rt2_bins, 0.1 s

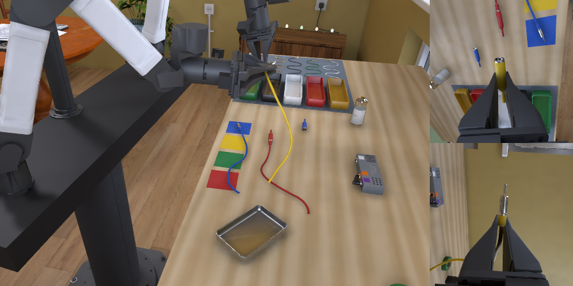R 503 49 254, 97 23 -6, 6 -3 100, 8. L 457 201 203, 25 3 -97, -97 -1 -25, 12. Camera 604 -698 541, -25 80 -55, 95 30 1

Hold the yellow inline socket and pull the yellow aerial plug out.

0 125 122 136 129 126 127 255 130 123 111 126 133 126 232
